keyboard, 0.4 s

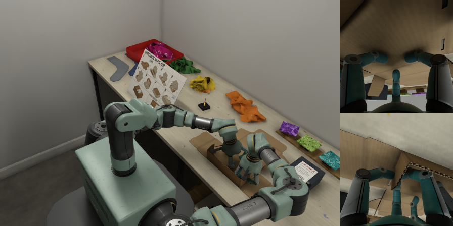R 376 959 716, 4 100 3, -46 -1 89, 1, tips 0 -12 131, 7 3 132, -4 4 132. L 352 976 837, 34 94 4, -56 17 81, 40, tips 0 28 132, 24 -14 132, -24 -14 133. Base. Camera 984, 2 63 77, 100 -3 0

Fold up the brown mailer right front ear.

R> a8 r19 s5 q1 x1 thumb 0 -9 5 index 12 6 9 middle -11 8 10 L> z8 index 1 -1 1
